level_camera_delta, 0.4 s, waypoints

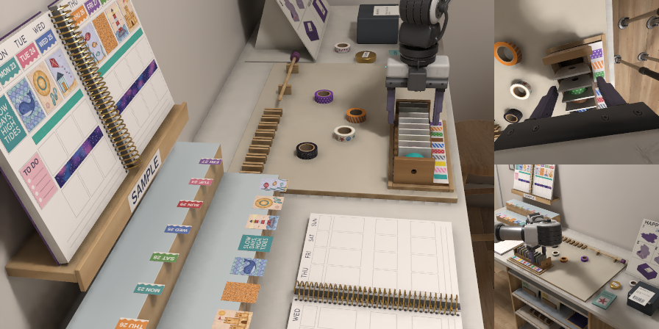R 279 584 1054, 0 100 0, 98 0 -21, 74. Camera 647, -4 53 84, 100 8 0

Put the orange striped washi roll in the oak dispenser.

R493454510493500502480
